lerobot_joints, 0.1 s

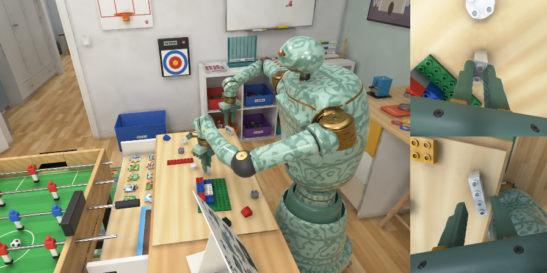R joints 94 96 -90 137 -128 97 -102, 343 -391 82, 2 -1 -100, -91 -41 -1, 32. L joints 85 3 -78 80 109 -119 61, 515 -39 49, 0 0 -100, -80 -59 0, 15. Torso joints 199. Base. Camera 603 981 780, -7 -87 -49, -99 11 -4
{"right_j1.pos": 93.7, "right_j2.pos": 96.4, "right_j3.pos": -90.1, "right_j4.pos": 137.0, "right_j5.pos": -127.9, "right_j6.pos": 97.1, "right_j7.pos": -102.4, "right_grip.pos": 29, "left_j1.pos": 85.1, "left_j2.pos": 3.1, "left_j3.pos": -78.3, "left_j4.pos": 80.3, "left_j5.pos": 108.8, "left_j6.pos": -119.1, "left_j7.pos": 60.8, "left_grip.pos": 13, "t1.pos": 199.2, "forward.pos": 0.0, "left.pos": 0.0, "turn_left.pos": 0.0}

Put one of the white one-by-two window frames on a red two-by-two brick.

{"right_j1.pos": 93.7, "right_j2.pos": 96.4, "right_j3.pos": -90.1, "right_j4.pos": 137.1, "right_j5.pos": -127.9, "right_j6.pos": 97.2, "right_j7.pos": -102.3, "right_grip.pos": 29, "left_j1.pos": 86.3, "left_j2.pos": 4.1, "left_j3.pos": -78.3, "left_j4.pos": 81.6, "left_j5.pos": 110.5, "left_j6.pos": -119.7, "left_j7.pos": 62.5, "left_grip.pos": 0, "t1.pos": 199.2, "forward.pos": 0.0, "left.pos": 0.0, "turn_left.pos": 0.0}
